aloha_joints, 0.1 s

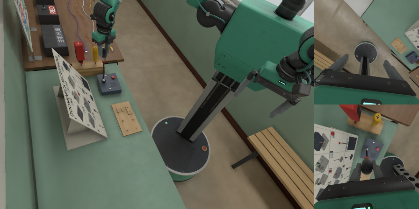R joints 12 115 -54 112 -77 44 96, 317 -634 268, 0 0 -100, -100 8 0, 34. L joints 108 28 -83 118 111 -96 92, 421 52 536, 0 0 -100, 0 -100 0, 110. Torso joints 786. Base. Camera 919 -108 866, -63 -16 -76, -51 83 25
[1.882, 0.493, -1.443, 2.066, 1.944, -1.676, 1.611, 1.00, 0.201, 2.004, -0.944, 1.950, -1.345, 0.777, 1.677, 0.31, 0.786, 0.000, 0.000, 0.000]

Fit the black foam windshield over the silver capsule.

[1.882, 0.493, -1.443, 2.065, 1.944, -1.676, 1.611, 1.00, 0.194, 1.993, -0.947, 1.945, -1.357, 0.768, 1.683, 0.31, 0.786, 0.000, 0.000, 0.000]
